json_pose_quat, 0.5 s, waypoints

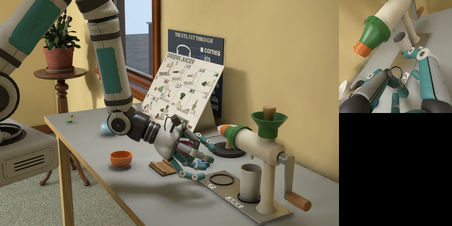R 507 -283 96, 52 -76 -38, -23 30 -92, 72, tips 0 28 100, 41 -13 147, 31 43 147, -31 42 147, -41 -13 147. Base. Camera -332 -934 532, 70 66 -28, 69 -73 0
{"arm": {"position": [0.507, -0.283, 0.096], "rotation": [0.161, -0.253, 0.791, -0.533], "gripper": 0.072, "thumb": [0.000, 0.028, 0.100], "index": [0.041, -0.013, 0.147], "middle": [0.031, 0.043, 0.147], "ring": [-0.031, 0.042, 0.147], "little": [-0.041, -0.013, 0.147]}, "base": [0.000, 0.000, 0.000]}

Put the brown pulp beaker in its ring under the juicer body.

{"arm": {"position": [0.565, -0.096, 0.106], "rotation": [0.161, -0.358, 0.792, -0.468], "gripper": 0.073, "thumb": [0.000, 0.028, 0.101]}}
